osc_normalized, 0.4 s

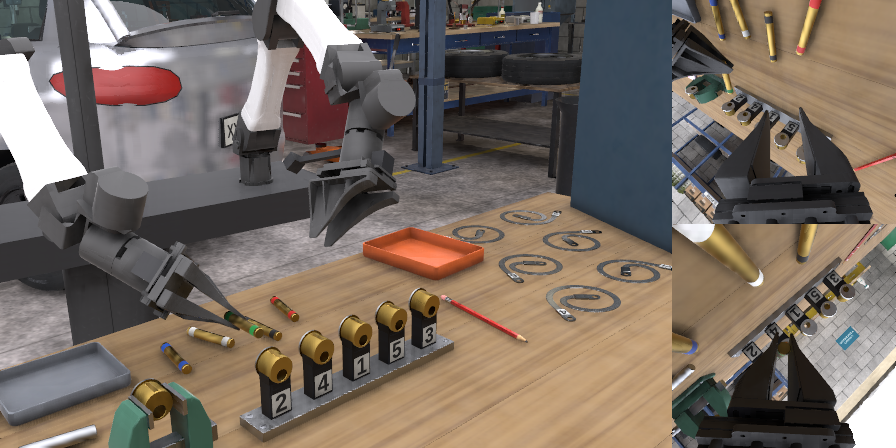R 592 -4 58, 71 56 -42, -10 67 73, 12. L 536 162 121, 40 -48 -78, -20 79 -58, 33. Camera 1348 -336 440, -80 51 -30, 55 84 -2

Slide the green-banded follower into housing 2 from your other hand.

[0.279, -0.140, -0.001, 0.059, -0.054, -0.112, 0.95, 0.005, 0.004, 0.009, 0.000, -0.004, 0.000, 0.14]
